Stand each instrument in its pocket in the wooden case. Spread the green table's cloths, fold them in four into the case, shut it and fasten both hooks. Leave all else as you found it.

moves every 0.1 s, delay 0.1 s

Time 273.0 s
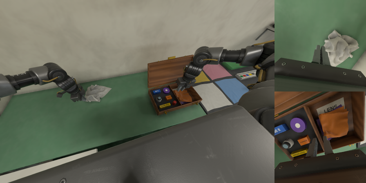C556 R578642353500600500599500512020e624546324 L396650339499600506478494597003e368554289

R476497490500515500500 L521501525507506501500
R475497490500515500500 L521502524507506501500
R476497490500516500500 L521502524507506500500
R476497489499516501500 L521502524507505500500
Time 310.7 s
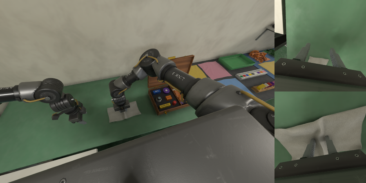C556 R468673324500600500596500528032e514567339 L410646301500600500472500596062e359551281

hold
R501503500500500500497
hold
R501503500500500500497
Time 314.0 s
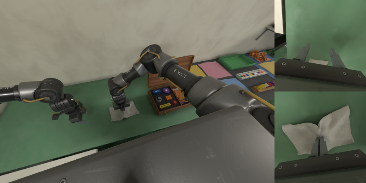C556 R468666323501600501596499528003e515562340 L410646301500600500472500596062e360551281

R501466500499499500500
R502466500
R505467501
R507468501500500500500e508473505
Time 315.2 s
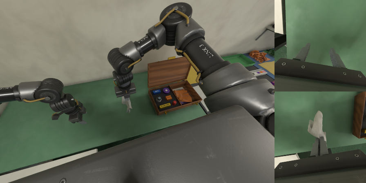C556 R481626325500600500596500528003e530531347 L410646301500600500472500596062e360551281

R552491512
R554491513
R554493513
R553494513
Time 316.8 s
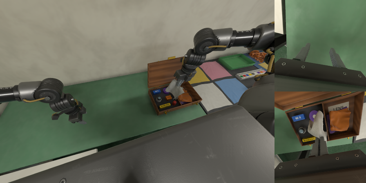C556 R569620350500600500596500528003e619530326 L410646301500600500472500596062e359551281

R551500517
R552501518
R552500518
R551500518
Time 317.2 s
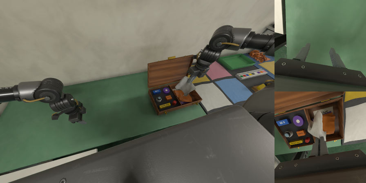C556 R591620357499600500596501528003e630534316 L410646301500600500472500596062e359551281

R552500518
R552501518
R551503518e502500497
R551506518
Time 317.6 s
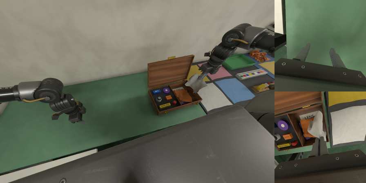C556 R613621364499600499596501528003e634537310 L410646301500600500472500596062e359551281

R550511518
R547518515
R535524512
R523529508
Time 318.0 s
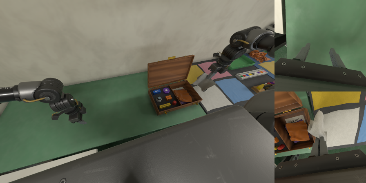C556 R634627370499600499596501528003e633538312 L410646301500600500472500596062e359551281

R509526505
R500520502e498511504
R497510500e500508500
R498504499e501506499
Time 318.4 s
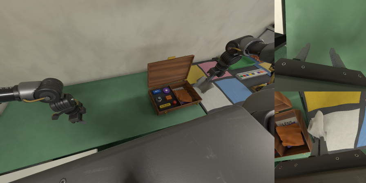C556 R638637371500600500596500528003e631543315 L410646301500600500472500596062e359551280

R499500500e500503499
hold
hold
hold
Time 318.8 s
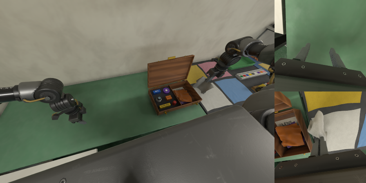C556 R637637371500600500596500528003e631544315 L410646301500600500472500596062e359551281

hold
hold
hold
hold
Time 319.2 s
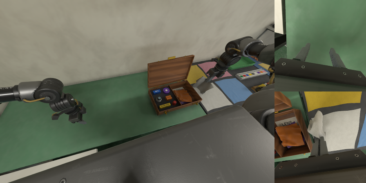C556 R637637371500600500596500528003e631544315 L410646301500600500472500596062e359551281

hold
hold
hold
hold
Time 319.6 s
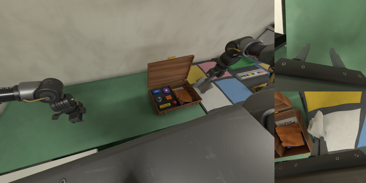C556 R637637371500600500596500528003e631544315 L410646301500600500472500596062e359551281

hold
hold
hold
hold
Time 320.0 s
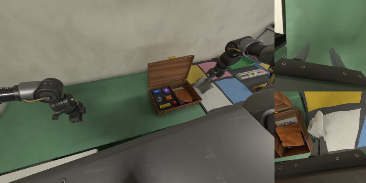C556 R637637371500600500596500528003e631544315 L410646301500600500472500596062e359551280

hold
R497500499
R493499498
R489499496
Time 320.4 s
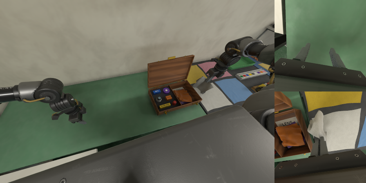C556 R636637371500600500596500528003e631544315 L410646301500600500472500596062e359551280

R485499494
R482499493
R479499493500501501500
R478499492
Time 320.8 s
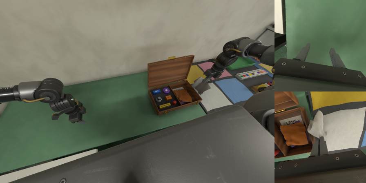C556 R630637369500600500596500528003e633544313 L410646301500600500472500596062e359551281

R477499492
R477501492
R478503492
R479506493
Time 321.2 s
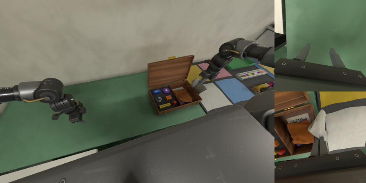C556 R620637366500600500596500527003e634544311 L410646301500600500472500596062e359551281

R479508494
R479510494e495499504
R480511494
R481512495
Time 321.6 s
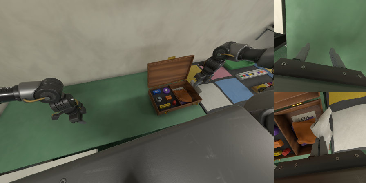C556 R612641363500600500596500528003e633545312 L410646301500600500472500596062e359551281

R482514494
R483515494
R484516495
R484516495
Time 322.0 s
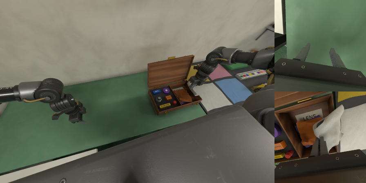C556 R604647361500600500596500528003e631546315 L410646301500600500472500596062e359551281

R483516495
R483515495
R484515495
R484515495
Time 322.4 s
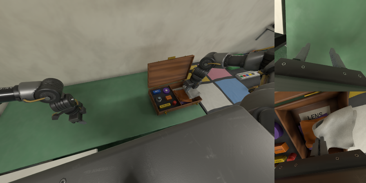C556 R597654359500600500596500527003e628549319 L410646301500600500472500596062e359551281

R484516495
R483515495
R483514495
R484512496
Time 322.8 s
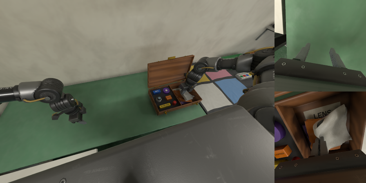C556 R590661357500600500596500527003e625552322 L410646301500600500472500596062e359551281

R487510496
R490508497
R493505497
R496502499
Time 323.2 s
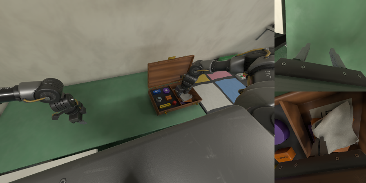C556 R585665355500600500596500528003e621555325 L410646301500600500472500596062e359551281

hold
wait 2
R501501499500500499517
hold
R500498500
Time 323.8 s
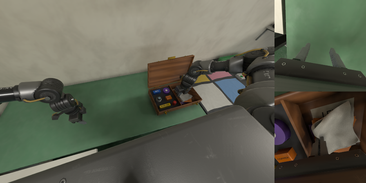C556 R584665355500600500596500527003e621556326 L410646301500600500472500596062e359551281

R500494500e500493501
R500487500e501491500
R499480500
R500472500
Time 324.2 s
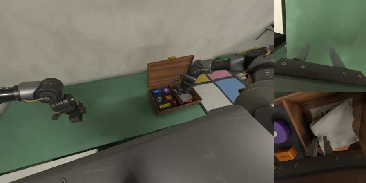C556 R585663355500600500596500528020e621553326 L410646301500600499472500596062e359551280

R501467499
R500465500
R499468500
R500476500
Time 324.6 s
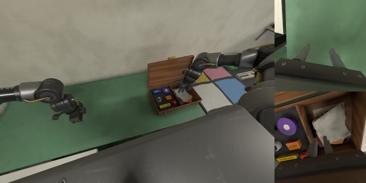C556 R585650355500600501596500527020e625548323 L410647301500600500472500596062e359551281

R500485500
R500493500
hold
hold
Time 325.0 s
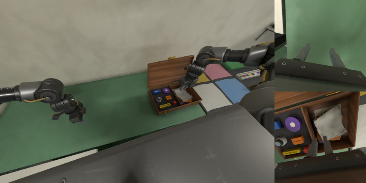C556 R585643355500600500596500527020e626545321 L410647301500600500472500596062e360551281

R499495501500502500500
R499489502500504500500
R498481504501507501500
R497476505502510501500
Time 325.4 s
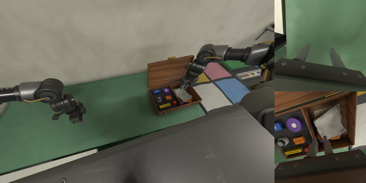C556 R584640356500600500597500524020e626544321 L410647301500600500472500596062e359551280

R496470506502513501500
R496467507502514501500e502485497
R495466509502515502500
R495469509502515501500e498485500
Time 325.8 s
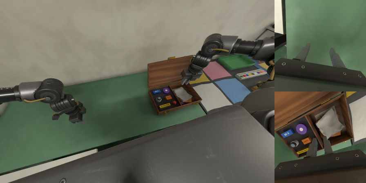C556 R583627359498600504600501505020e627540319 L410647301500600500472500596062e359551281

R494472510501515501500e496482502
R493476511501515501500e492482505
R493479512500516501500e491482506
R493482513499516501500e489484508
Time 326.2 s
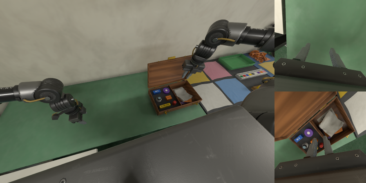C556 R580615363498600507598503482020e626532320 L410646301500600500472500596062e359551281

R492482514500515501500e487486509
R492483513500515501500e488488508
R492483512500515501500e488486507
R492483512500515501500e487484507
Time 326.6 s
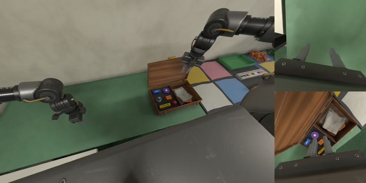C556 R577607369498600506592505460020e621526323 L410646301500600500472500596062e359551280

R492482513499516501500e487485507
R492482513500516501500e487488507
R492483513500515501500e487486506
R492484513500515501500e485484506
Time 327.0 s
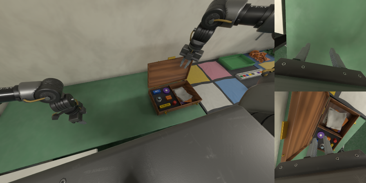C556 R574600374498600507580506440020e616520326 L410646301500600500472500596062e360551281

R492485515499515501500e482486508
R491487516499516500500
R490490518498516500500
R489493521497515500500
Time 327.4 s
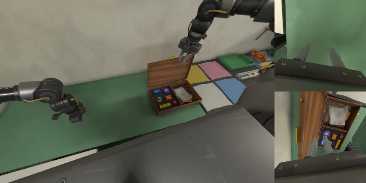C556 R570594381498600506564505423020e609514329 L410646301500600500472500596062e359551281

R488496522497515499500
R488498523497515499500e465494517
R488499523497515499500e463494516
R488499523497515499500e461497516
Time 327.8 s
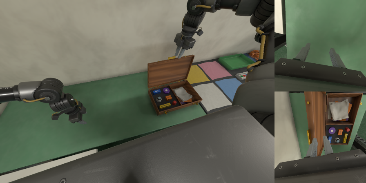C556 R565592390500600501546501411020e597513336 L410646301500600500472500596062e359551280

R489501520497513499500
R491503516498510499500
R495509509499506500500
R499512504500503500500
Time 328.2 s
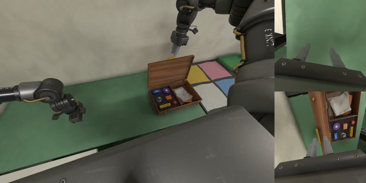C556 R561594398501600497530497405020e582513342 L410647301500600500472500596062e360551280

R501508501
R501503499
hold
hold
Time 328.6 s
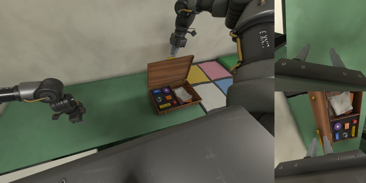C556 R561597398500600497528497404020e581516343 L410646301500600500472500596062e359551281

R499503500
R500507500
R500509500
R500509500
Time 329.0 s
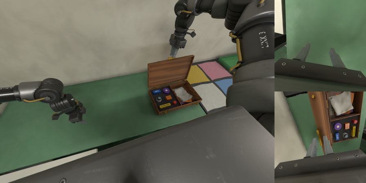C556 R561599398501600497528497404020e581517344 L410646301500600500472500596062e360551281

R500507500
R500506500
R500504500
R500502499
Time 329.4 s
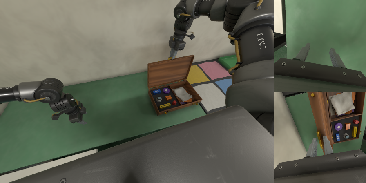C556 R561602398501600497528497404020e582518344 L410646301500600500472500596062e360551281

hold
R500500500
hold
hold
R501499497
